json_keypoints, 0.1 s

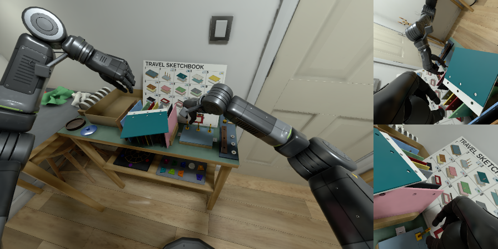R 602 31 891, 16 11 -98, 81 55 19, 10, tips 15 29 124, 16 64 125, 7 44 75, -10 40 66, -21 39 59. L 582 257 1040, 42 -6 -91, 14 99 0, 1, tips 15 -35 125, 16 -58 126, 7 -44 74, -10 -41 66, -22 -39 60. Base. Head 4 33. Camera 173 8 1259, 73 6 -68, 7 -100 -1
{"right": {"points": [583.2, 18.8, 1008.7, 590.5, 23.3, 888.1, 614.5, 39.6, 893.8], "thumb": [15.0, 29.5, 124.3], "index": [15.5, 64.4, 124.9], "middle": [6.6, 43.7, 74.5], "ring": [-9.9, 40.4, 66.0], "little": [-21.4, 39.2, 59.4]}, "left": {"points": [531.8, 264.8, 1148.6, 583.2, 267.9, 1039.7, 580.2, 247.0, 1039.7], "thumb": [15.4, -34.9, 124.8], "index": [15.7, -58.3, 125.7], "middle": [6.6, -43.7, 73.8], "ring": [-9.9, -40.7, 65.6], "little": [-21.6, -38.7, 59.5]}, "base": [0.0, 0.0, 0.000], "head": [0.068, 0.571]}

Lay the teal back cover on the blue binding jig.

{"right": {"points": [573.1, 7.9, 1026.3, 580.2, 12.3, 905.7, 604.4, 28.7, 911.4], "thumb": [14.7, 29.9, 124.4], "middle": [6.6, 43.7, 74.7], "ring": [-9.9, 40.5, 65.2], "little": [-20.8, 39.3, 59.9]}, "left": {"points": [531.8, 264.8, 1148.5, 583.2, 267.9, 1039.7, 580.2, 246.9, 1039.7], "thumb": [15.8, -35.5, 124.8], "index": [15.5, -58.2, 125.7], "middle": [6.6, -43.7, 73.9], "little": [-21.4, -38.7, 59.6]}, "base": [0.0, -0.1, 0.000]}
